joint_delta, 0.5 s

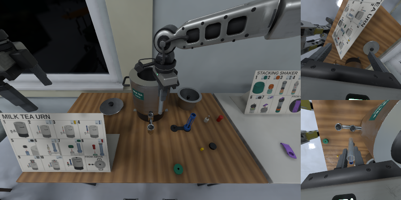R joints 116 18 -115 95 -65 74 -39, 432 -45 299, 0 -1 -100, 95 30 -1, 19. L joints 141 74 -120 117 -69 101 -28, 344 331 390, 0 0 -100, 94 35 0, 110. Torso joints 469. Base. Head 0 45. Camera 121 1 584, 71 1 -71, 1 -100 0

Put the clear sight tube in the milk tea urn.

R485414494434517478588489 L501500501499501501500500 E500499
